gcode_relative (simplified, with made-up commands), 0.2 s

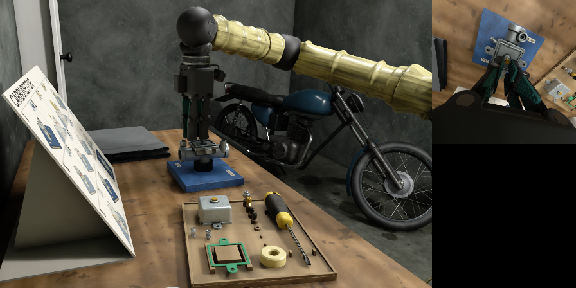R 724 -215 938, 1 1 -100, -37 93 0, 13. Camera 746 655 1164, -8 -96 -28, -100 8 1

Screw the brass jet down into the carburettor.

G91 G1 X-2.3 Y3.9 Z0.3 A-0.2 B0.0 C15.0 S12.4
